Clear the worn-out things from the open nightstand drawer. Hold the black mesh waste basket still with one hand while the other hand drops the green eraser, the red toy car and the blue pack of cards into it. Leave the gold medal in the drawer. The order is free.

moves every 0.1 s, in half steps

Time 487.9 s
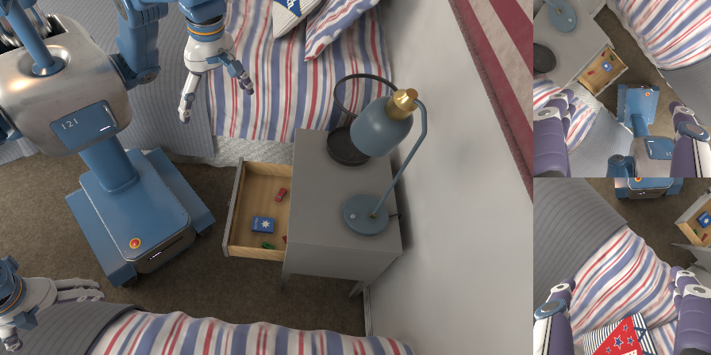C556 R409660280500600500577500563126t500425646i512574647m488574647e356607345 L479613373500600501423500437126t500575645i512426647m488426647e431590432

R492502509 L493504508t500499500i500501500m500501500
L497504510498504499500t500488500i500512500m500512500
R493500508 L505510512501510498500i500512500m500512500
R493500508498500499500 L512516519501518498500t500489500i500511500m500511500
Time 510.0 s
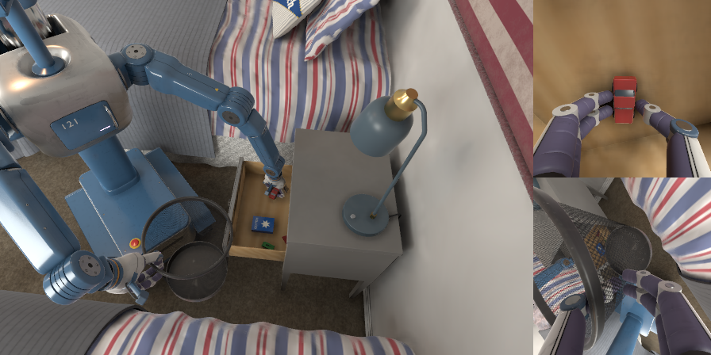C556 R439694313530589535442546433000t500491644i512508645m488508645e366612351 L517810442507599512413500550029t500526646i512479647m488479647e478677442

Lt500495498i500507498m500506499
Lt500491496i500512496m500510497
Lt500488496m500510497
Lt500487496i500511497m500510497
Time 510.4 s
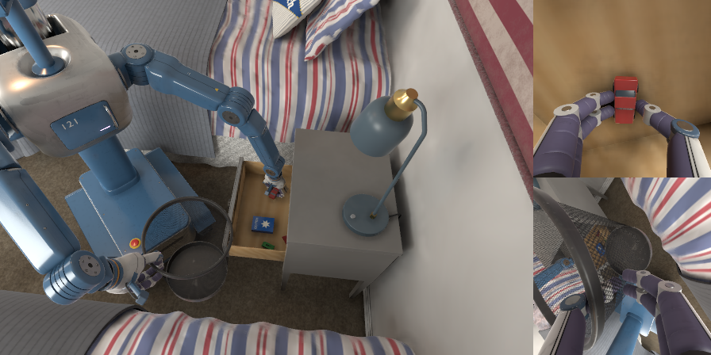C556 R439694313530589535442546433000t500491644i512508645m488508645e366612351 L517810442507599512413500550027t500526645i512482646m488482646e478677442

Lm500509497
hold
hold
L496492502
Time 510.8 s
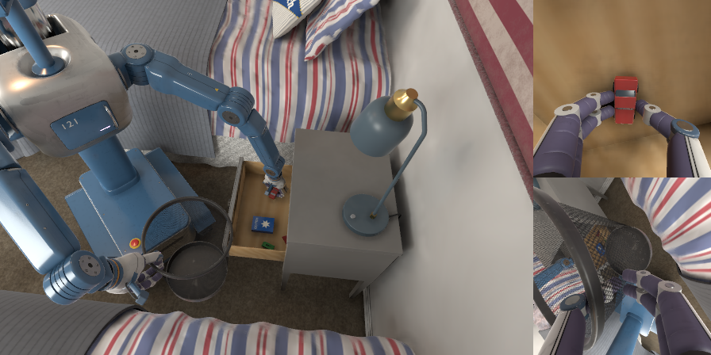C556 R439694313530589535442546433000t500491644i512508645m488508645e366612351 L517810442507599512413500550027t500526645i512482647m488482646e478677442

L496476502497500501500
L491458504494500503500
L475448504491500508500
L459446504490500510500
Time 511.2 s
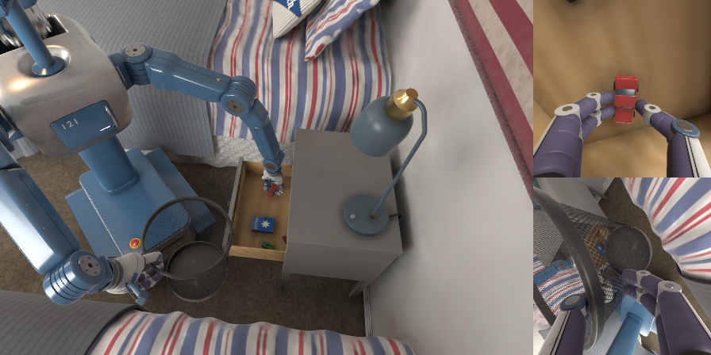C556 R439694313530589535442546433000t500491644i512508645m488508645e366612351 L514802442503600506413499550026t500526645i512482647m488483646e481669446

L458452506491500508500
L467464506493500508500i500513496m500505499
L479478504
L491488504499500502500
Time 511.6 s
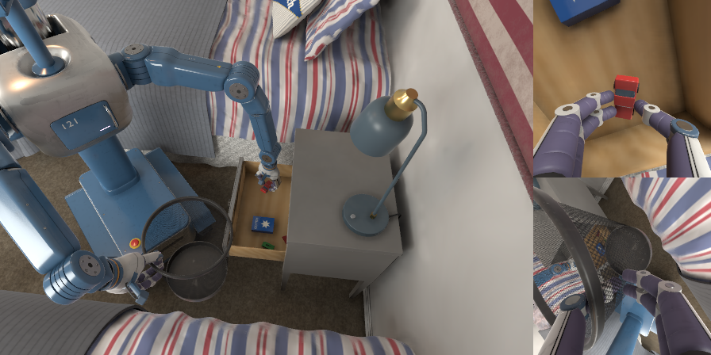C556 R439694313530589535442546433000t500491644i512508645m488508645e366612351 L508797442499600502413498550025t500525645i512481647m488485646e483661452

hold
hold
L496480491499500502500
L495464476497502505500
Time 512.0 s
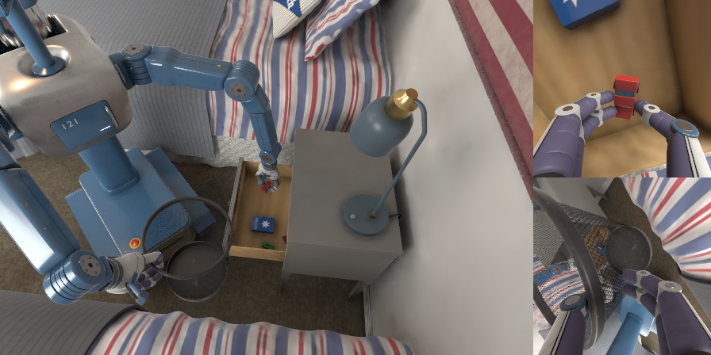C556 R439694313530589535442546433000t500491644i512508645m488508645e366612351 L508795440497600501414497550025t500525645i512481647m488485646e483660452

L493446459495504509500
L488432447494504510500
L486416435493506512500
L486402428493508512500
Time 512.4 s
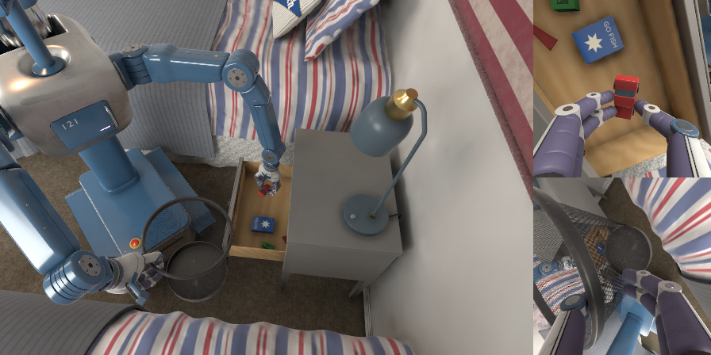C556 R439694313530589535442546433000t500491644i512508645m488508645e366612351 L506780427490599496416493554025t500525645i512481647m488485646e482650452

L484396427493506512500
L484394427491506511500
L485392429492506509500
Rt500521487i500489496 L486388432492506509500
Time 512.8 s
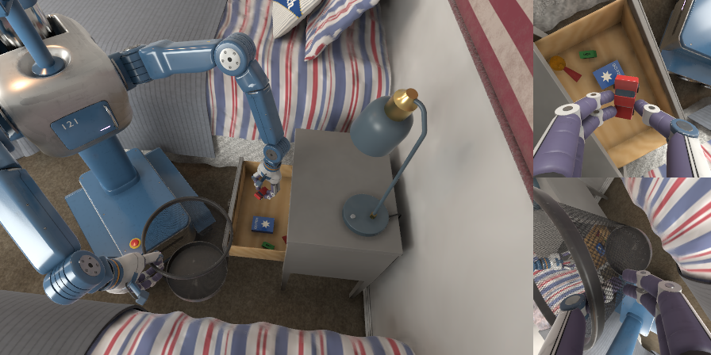C556 R439694313530589535442546433000t500491644i512508645m488508645e366612351 L503759410482598492420490559025t500525645i512481647m488485646e479635450

L484388436493506508500
L483388437493506508500
L482388442494504506500i500514495
L483384440493504505500
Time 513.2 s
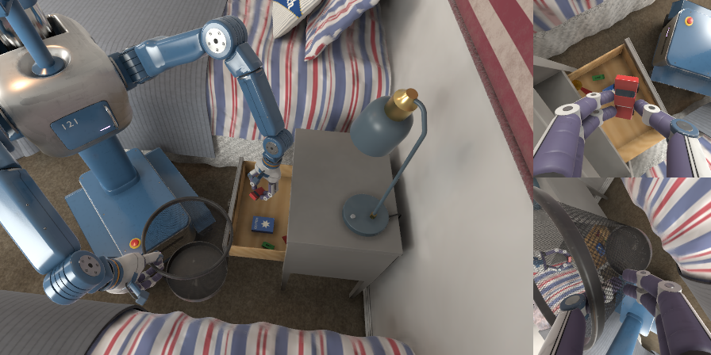C556 R439694313530589535442546433000t500491644i512508645m488508645e366612351 L500735396477597488423490562025t500525645i512482647m488485646e473621448

L481384443494504503500
L479384444494506503500
L477384443492506502500
L476386445492504502500
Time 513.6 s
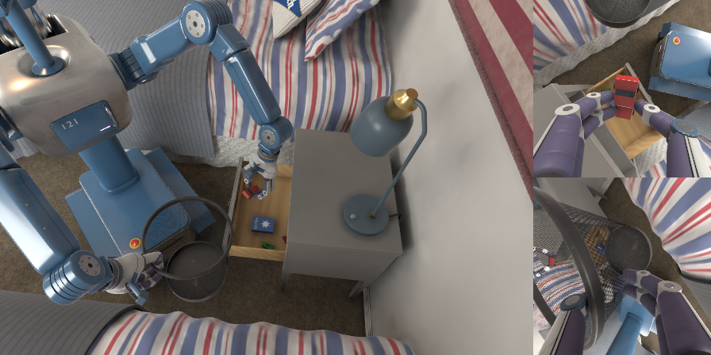C556 R439694313530589535442546433000t500491644i512508645m488508645e366612351 L496711383475596484425492566025t500525645i512482647m488485646e464609445

L473384446492504502500
L471388446491504500500
L465388444491504500500
L460390441491504500500
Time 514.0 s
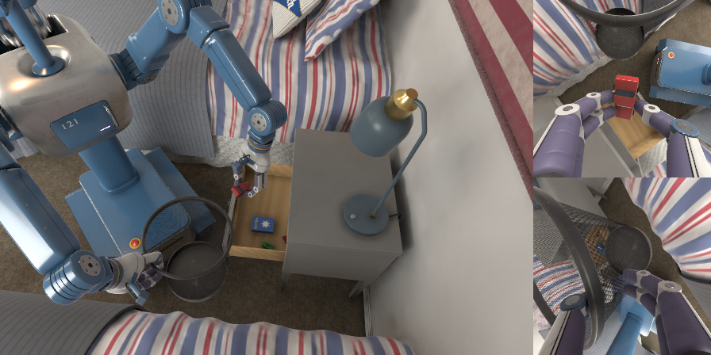C556 R439694313530589535442546433000t500491644i512508645m488508645e366612351 L489687370475595480428496569025t500525645i512482647m488485646e452599441

L451400436490506501500
L442410428490506501500
L432428422492508502500
L421448416492508502500
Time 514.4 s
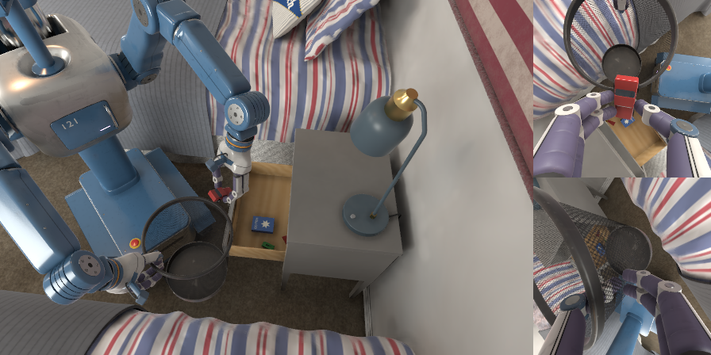C556 R439694313530589535442546433000t500491644i512508645m488508645e366612351 L477670353474593476431500573025t500525645i512482647m488485646e440594433

L412474411494508503500
L411500413495510504500
L421528425494510506500
L435552440494506506500
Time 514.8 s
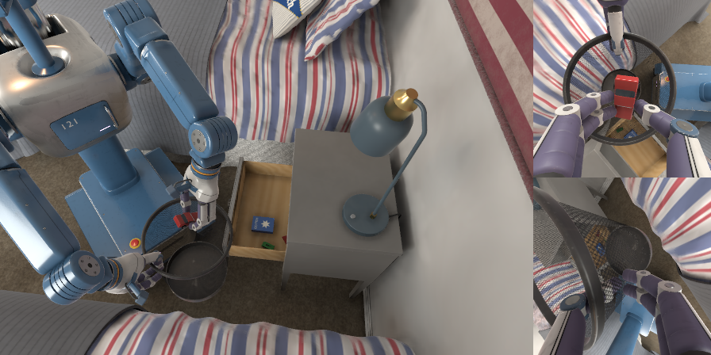C556 R439694312530589535442546433000t500491644i512508645m488508645e366612351 L460672336470592475436500577025t500525645i512482647m488485646e429597419

L458568465t500489497i500515494
L473574482499502502500
L483564493
L488542498t500492498i500511496m500503499
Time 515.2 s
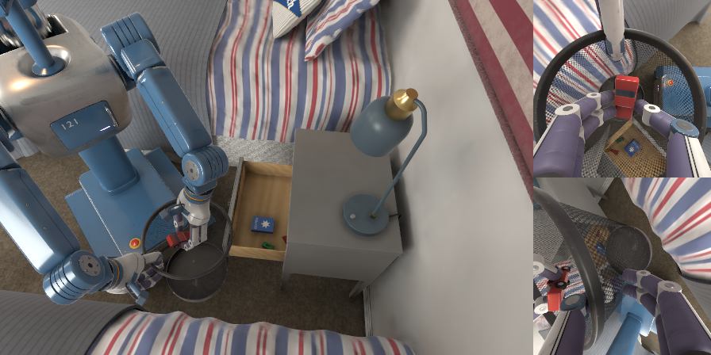C556 R439694313530589535442546433000t500491644i512508645m488508645e366612351 L455686331469592475437500578025t500525645i512482647m488485646e427602412

L492520502t500497499i500504499m500501500
Lt500501500i500499500m500499500
Lt500503500i500497500m500496500
Lt500505500i500495500m500494500
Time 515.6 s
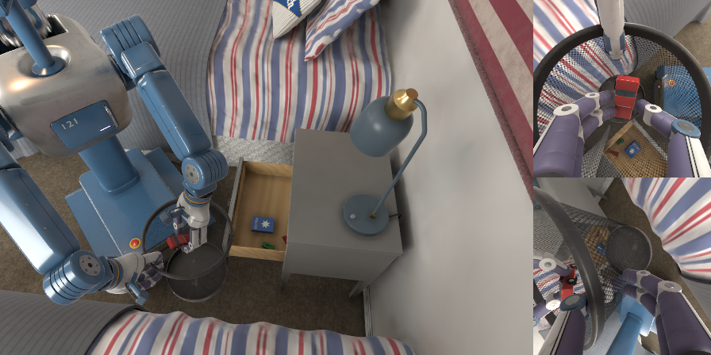C556 R439694313530589535442546433000t500491644i512508645m488508645e366612351 L455687331469592475437500578029t500528645i512480647m488484646e427603411

Lt500510500i500487499m500486500
Lt500505501i500489500m500487501
Lt500501501i500493500
Lt500498500i500498500
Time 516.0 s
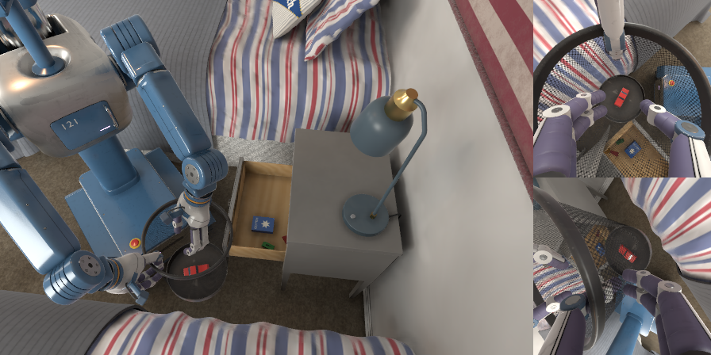C556 R439694313530589535442546433000t500491644i512508645m488508645e366612351 L455687331469592475437500578046t500533646i512469647m488471646e427603411

Lm500498500
hold
hold
hold
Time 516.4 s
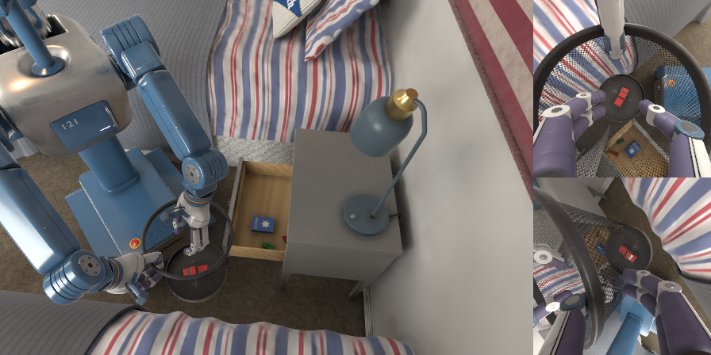C556 R439694313530589535442546433000t500491644i512508645m488508645e366612351 L455687331469592475437500578046t500532645i512469647m488470646e427603411

hold
L495498504
hold
hold
hold
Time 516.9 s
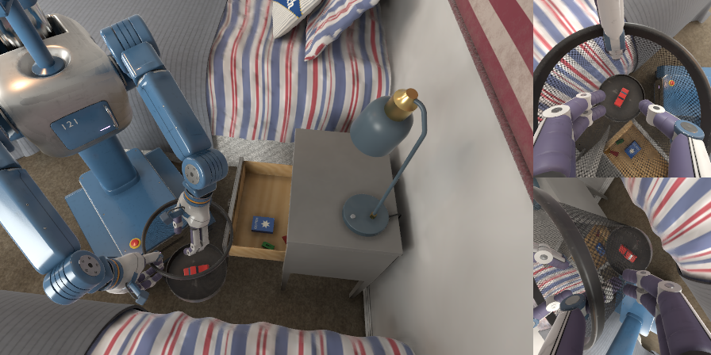C556 R439694313530589535442546433000t500491644i512508645m488508645e366612351 L455688331469592475437500578046t500532645i512469647m488469646e427603411

L498480508
L503458511
L510434515
L518422522500498500500t500506500i500494500m500494500
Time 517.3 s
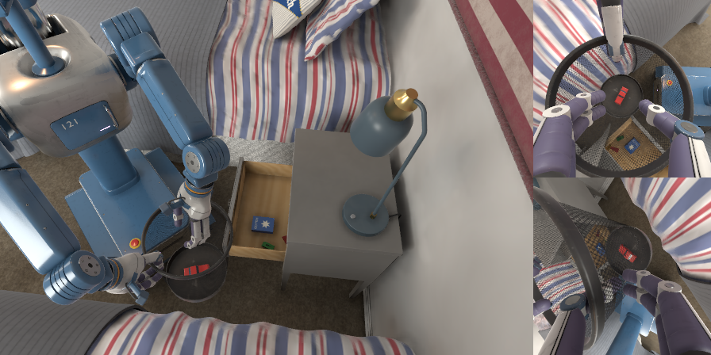C556 R439694313530589535442546433000t500491644i512508645m488508645e366612351 L457678333469591474437500578046t500532645i512469647m488469646e427600414

L540430543501492498500t500518500i500482500m500482500
L564450566505486496500t500529500i500471500m500471500
L578482581509482496500t500527500i500473500m500471500
L581512588511480497500i500481499
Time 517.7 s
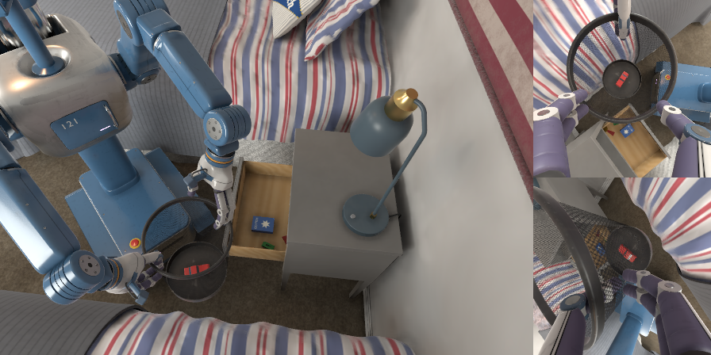C556 R439694313530589535442546433000t500491644i512508645m488508645e366612351 L471670346473593475429498570103t500561646i512441648m488440647e433595424

L574544584511480497500t500509499
L565572576514480496500
L553596565515482497500t500502500
L542610556515482497500
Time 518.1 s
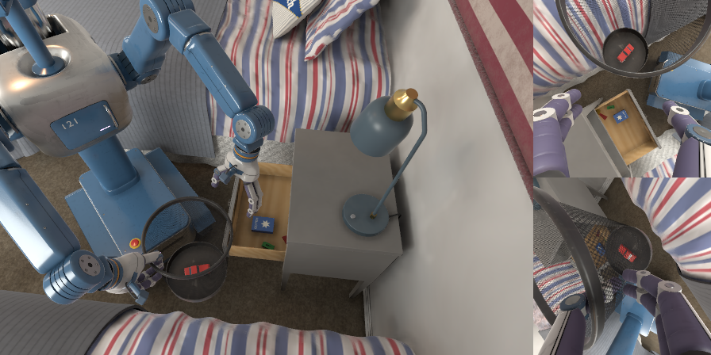C556 R439694313530589535442546433000t500491644i512508645m488508645e366612351 L484687361477595480420493559114t500566645i512436647m488435647e444597432

L534616549514484499500
L529618546513484498500
L524620546511484497500
L520618546511484497500
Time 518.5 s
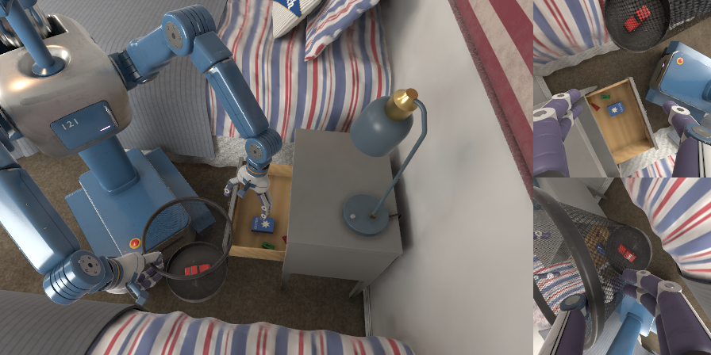C556 R439694313530589535442546433000t500491644i512508645m488508645e366612351 L491712370479597486414488549114t500566646i512435647m488435647e455606431

L518618545512484495500
L517618547510484494500
L516616546510486494500
L514618549510484494500
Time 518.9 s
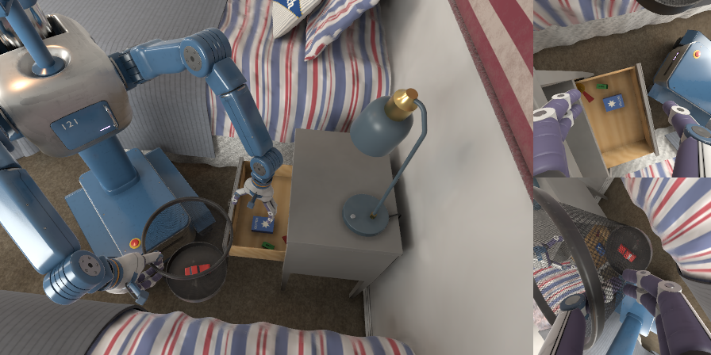C556 R439694313530589535442546433000t500491644i512508645m488508645e366612351 L495738379483598492408487538114t500566646i512435647m488435647e463619428

L514618549508484493500
L514614549507484492500
L513614551508484491500
L512612553508484491500
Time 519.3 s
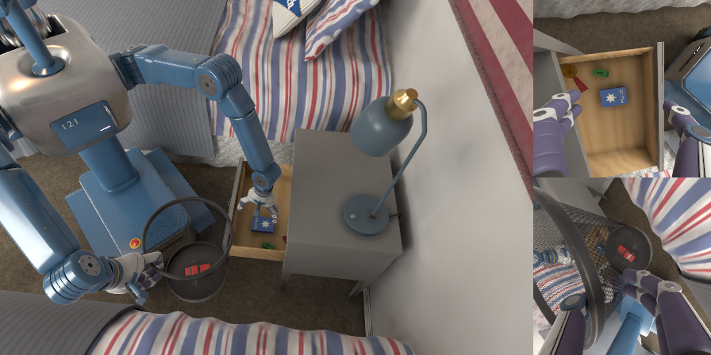C556 R439694313530589535442546433000t500491644i512508645m488508645e366612351 L498764389488599496404490526114t500566646i512435647m488435647e469635425

L513610554507484488500
L515608550505484487500
L513592542504486489500
L511576534504488489500
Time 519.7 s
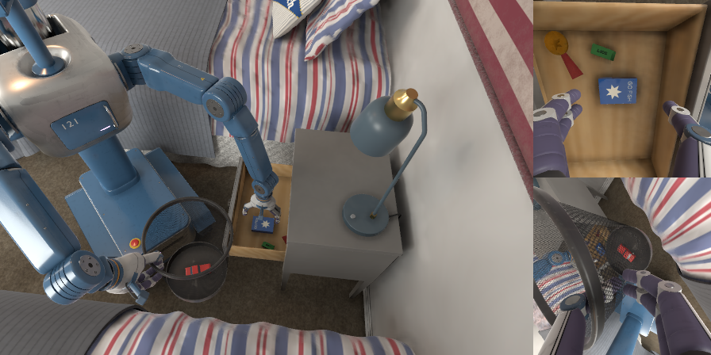C556 R439694313530589535442546433000t500491644i512508645m488508645e366612351 L502786398496600499401496515114t500566646i512435647m488435647e472653424

L509554524501490489500
L506534517499494493500
L503514511500496496500
L499502506
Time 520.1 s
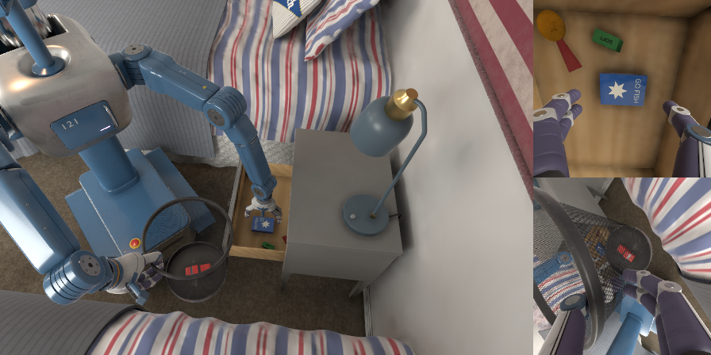C556 R439694313530589535442546433000t500491644i512508645m488508645e366612351 L503793401500600500401500511114t500566646i512435647m488435647e472661423

hold
hold
hold
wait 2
L501496503
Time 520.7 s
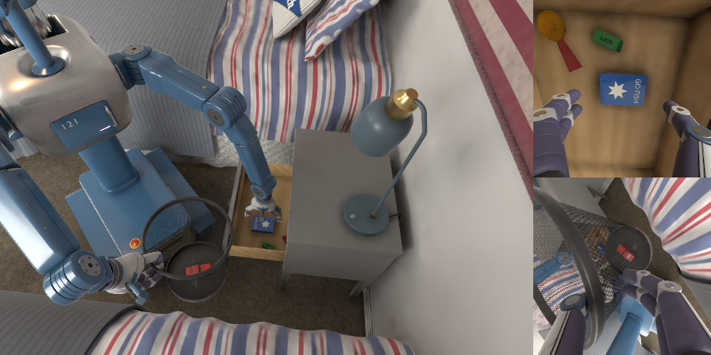C556 R439694313530589535442546433000t500491644i512508645m488508645e366612351 L503793401500600500401500511114t500566646i512435647m488435647e472661423

hold
hold
hold
L497516505
L496536507
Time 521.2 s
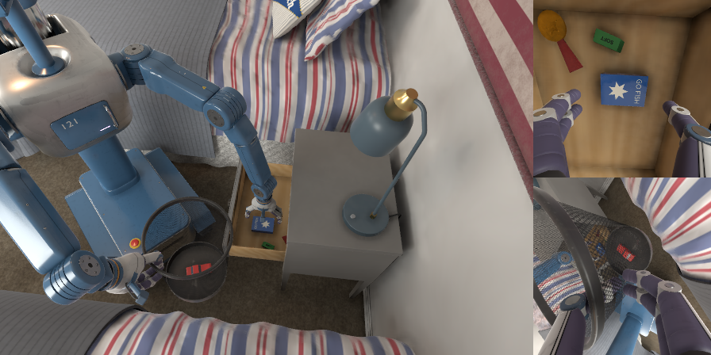C556 R439694313530589535442546433000t500491644i512508645m488508645e366612351 L504794401500600500401500511114t500566646i512435647m488435647e472662423

L496554507
L499560506t500493500i500506500m500506500
L496554507t500487500i500512500m500512500
L495536504i500512500
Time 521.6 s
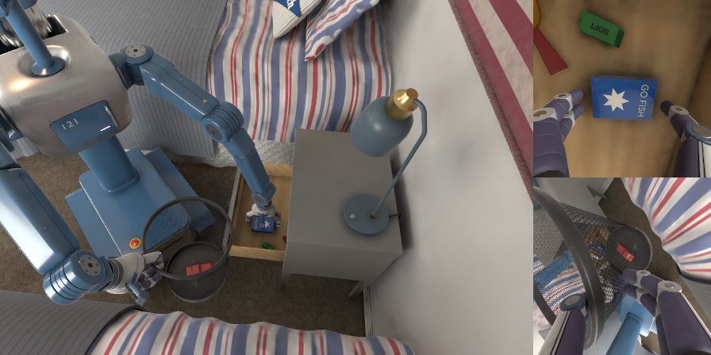C556 R439694313530589535442546433000t500491644i512508645m488508645e366612351 L503807402500600500401500511103t500560646i512441647m488440647e469675422

L496518502t500492500i500512500m500511500
Lt500496500i500505500m500505500
Lt500502500i500499500m500505500
Lt500503500i500502500m500502500
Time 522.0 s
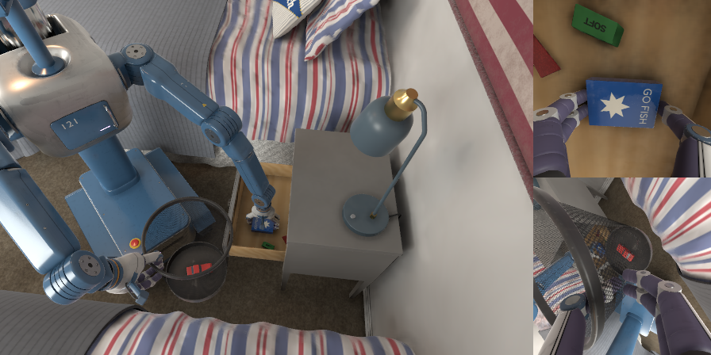C556 R439694313530589535442546433000t500491644i512508645m488508645e366612351 L503810401500600500401500511090t500555646i512448647m488448647e468679422

Lt500498501i500506500m500505500
L497492505t500492501i500510500m500508500
L498476503
L499458502t500487500i500512500m500511500
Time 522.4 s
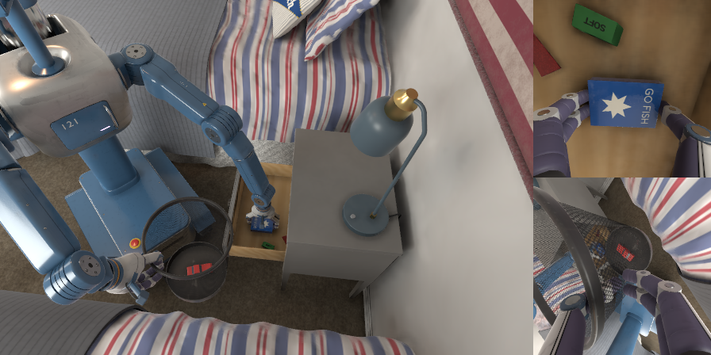C556 R439694313530589535442546433000t500491644i512508645m488508645e366612351 L503808402500600500401500511088t500556646i512451647m488451647e469677422

L501438503m500511500
L498430503t500487500
L498436503
L498452503
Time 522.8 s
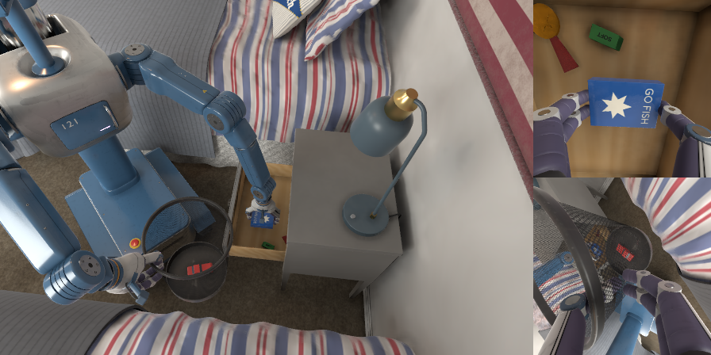C556 R439694313530589535442546433000t500491644i512508645m488508645e366612351 L503796401501600499401501511087t500556646i512451647m488451647e472663423

L498474503
L498488503
hold
hold
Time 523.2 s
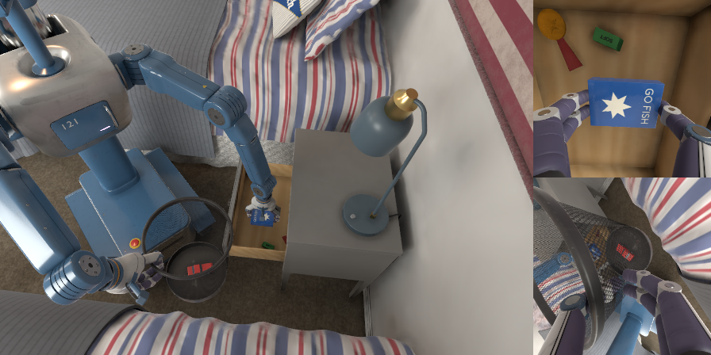C556 R439694313530589535442546433000t500491644i512508645m488508645e366612351 L503793401500600500401500511087t500556646i512451647m488451647e472660424

L496478495499504502500
L494456487498508503500
L492432477497512505500
L489414471496516507500
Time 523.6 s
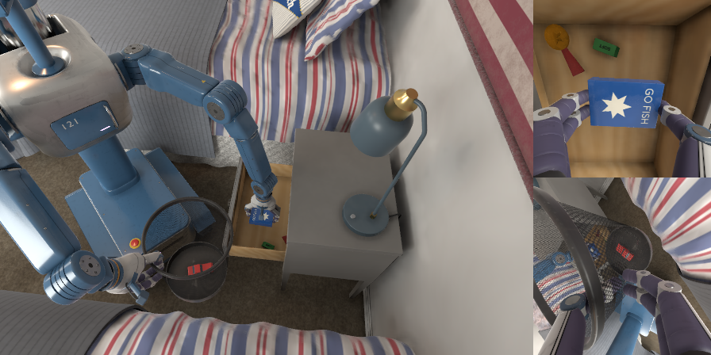C556 R439694313530589535442546433000t500491644i512508645m488508645e366612351 L502785398498600498401498516087t500556646i512451647m488451647e472653424

L487394463494520510500
L484380459494522510500
L485372457492524509500
L484372459492524509500
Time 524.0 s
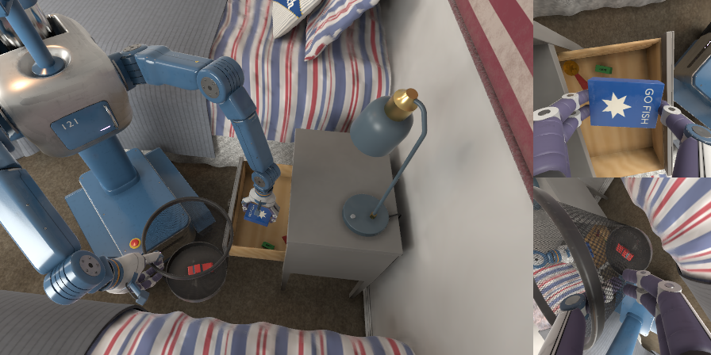C556 R439694313530589535442546433000t500491644i512508645m488508645e366612351 L500762389491599495406493532087t500556646i512451647m488451647e470635426

L488370461491522508500
L490372465490522506500
L490370465490522506500
L489368466491522504500
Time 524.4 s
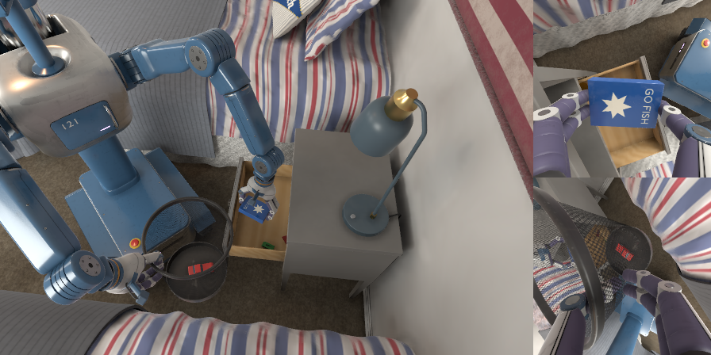C556 R439694313530589535442546433000t500491644i512508645m488508645e366612351 L497735380485598490413491548087t500556646i512451647m488451647e465618431

L489368466489522503500
L488372468487522502500
L486372469487522502500
L483370470487522502500
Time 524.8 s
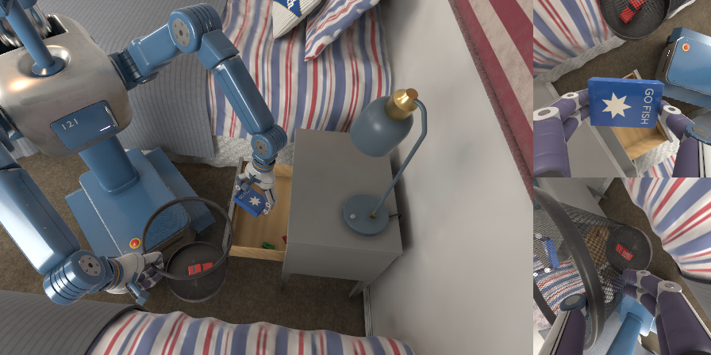C556 R439694313530589535442546433000t500491644i512508645m488508645e366612351 L495707372481597484422495562087t500556646i512451647m488451647e457606435

L478370467486524501500
L470376464486524501500
L457386455487524499500
L442394444487526499500
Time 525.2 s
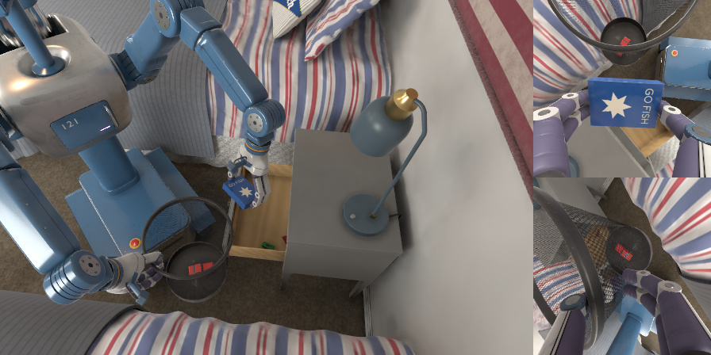C556 R439694313530589535442546433000t500491644i512508645m488508645e366612351 L489681363478595478435502576087t500556646i512451647m488451647e447597436

L426418432487528499500
L414440421487528499500
L403470415487528502500
L403496415489528503500
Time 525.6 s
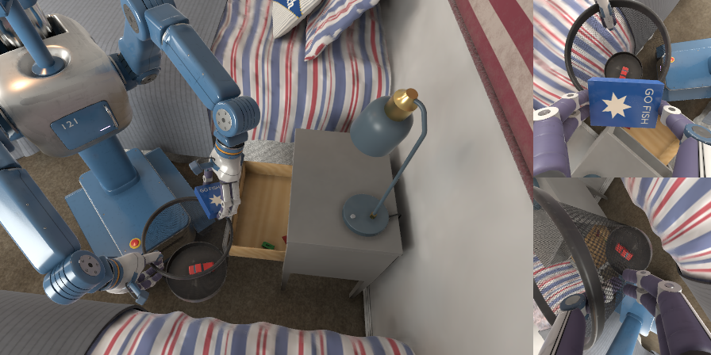C556 R439694313530589535442546433000t500491644i512508645m488508645e366612351 L472668346474593475451509587087t500556646i512451647m488451647e435595426

L413524426489526503500
L430548442492520502500
L450566462495512502500
L468576479
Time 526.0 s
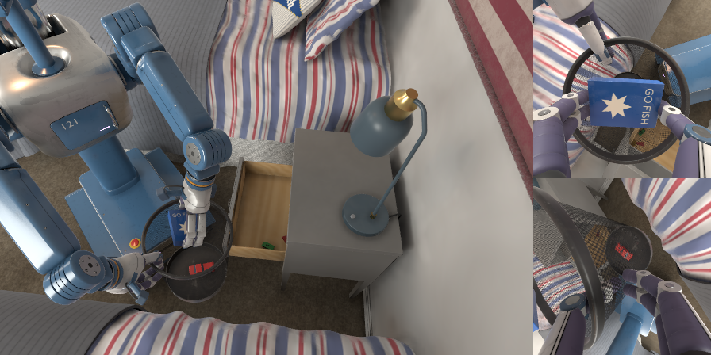C556 R439694313530589535442546433000t500491644i512508645m488508645e366612351 L457677333469592475465513593087t500556646i512451647m488451647e427600414

L482564492
L488546498t500490501i500508500m500508500
L493522501t500497500i500503500m500503500
Lt500501500i500499500m500499500
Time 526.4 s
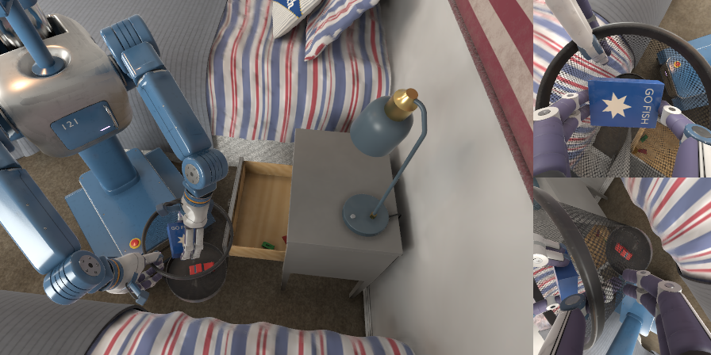C556 R439694313530589535442546433000t500491644i512508645m488508645e366612351 L455687331469592475465514593088t500556646i512451647m488451647e427603411

L495498504t500503500i500497500m500497500
Lt500504500i500495500m500495500
Lt500510500i500488500m500488500
Lt500505500i500490500m500490500
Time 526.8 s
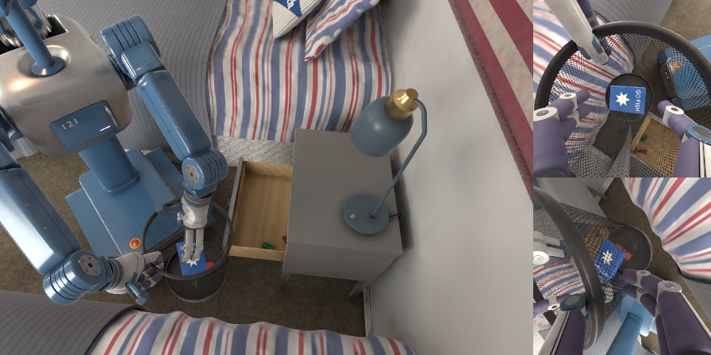C556 R439694313530589535442546433000t500491644i512508645m488508645e366612351 L455688331469592475465514593099t500562646i512446647m488446647e427603411

Lt500501500
hold
Lt500498500
hold
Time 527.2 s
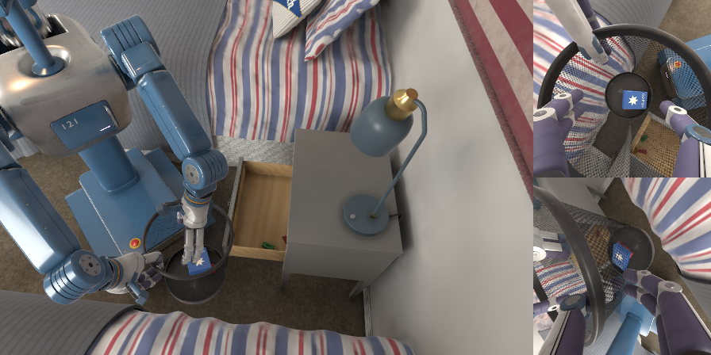C556 R439694313530589534442545432001t500491644i512509645m488509645e366612351 L455688331469592475465514593106t500562646i512439647m488439647e427603411

hold
hold
hold
hold
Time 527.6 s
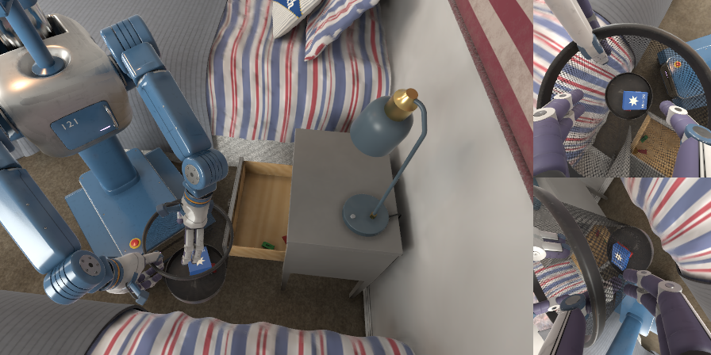C556 R439694313530589534442545432001t500491644i512509645m488509645e366612351 L455688331469592475465514593106t500562646i512439647m488439647e427603411

L494498506
hold
hold
hold
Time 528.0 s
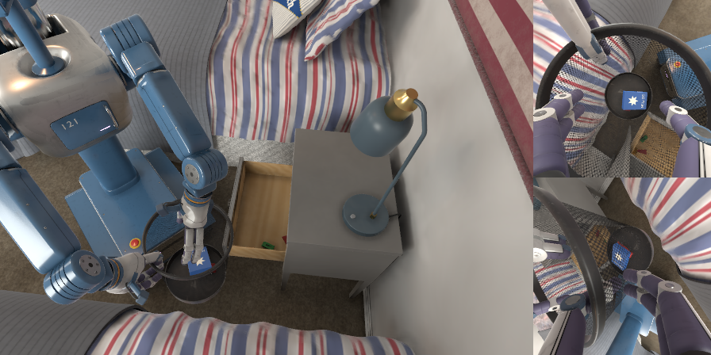C556 R439694313530589534442545432001t500491644i512509645m488509645e366612351 L455688331469592475465514593106t500562646i512439647m488439647e427603411

L499478506
L504456509
L512432516
L518420524499498502500t500494500i500506500m500506500
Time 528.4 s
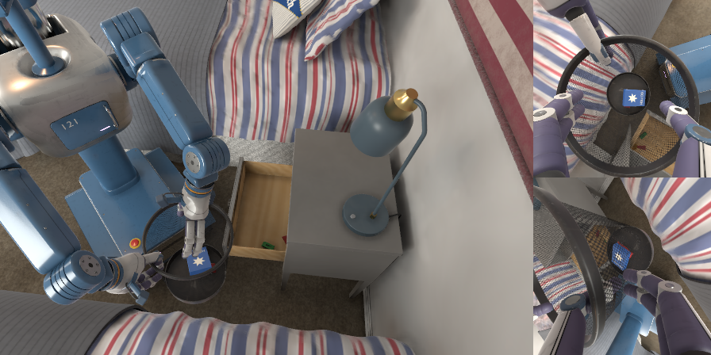C556 R439694313530589534442545433001t500491644i512509645m488509645e366612351 L457678333469592475465514593106t500562646i512439647m488439647e427600414

L541428546493488508500t500488500i500512500m500512500
L563450571490480513500i500512500m500512500
L581484588488474516500t500492500i500512500m500512500
L588514592487470518500t500495500i500512500m500512500
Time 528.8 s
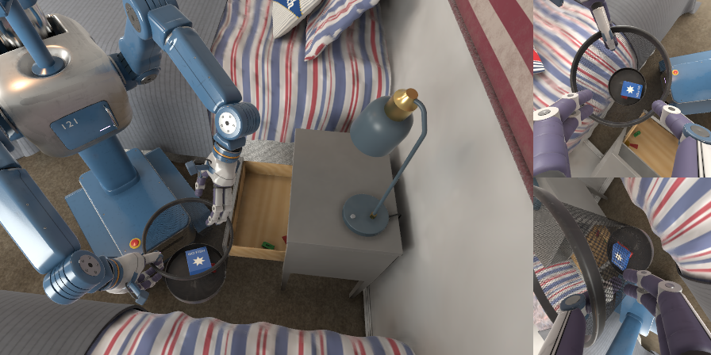C556 R439694313530589534442545432001t500491644i512509645m488509645e366612351 L471670347464586463449516585080t500550646i512453647m488453647e437594428

L580552578487468518500t500496500i500512500m500512500
L568584562487468515500t500494500i500512500m500512500
L553608544489466512500t500492500i500505500m500505500
L541620530490466510500t500491500i500505500m500505500
